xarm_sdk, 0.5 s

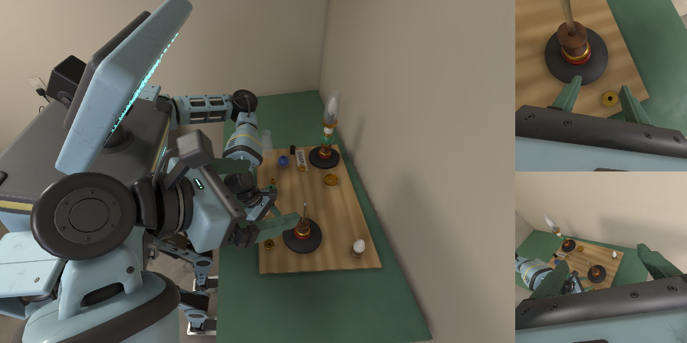R 412 -199 1322, 74 44 -50, 51 -86 -1, 110. L 433 5 859, 48 -34 -81, -57 -82 0, 61. Base. Camera 419 -413 1598, -3 68 -74, 100 -4 -8
right.set_servo_cartesian([412.4, -198.9, 1321.9, -179.4, -59.7, 30.0])
right.set_gripper_position(850)
left.set_servo_cartesian([433.2, 5.1, 858.8, -180.0, -36.1, -34.8])
left.set_gripper_position(474)
base.move(0.0, 0.0, 0.0)

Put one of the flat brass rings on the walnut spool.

right.set_servo_cartesian([412.2, -198.8, 1322.1, -179.4, -59.7, 30.0])
left.set_servo_cartesian([399.0, -7.7, 844.2, -179.7, -36.2, -47.4])
left.set_gripper_position(451)
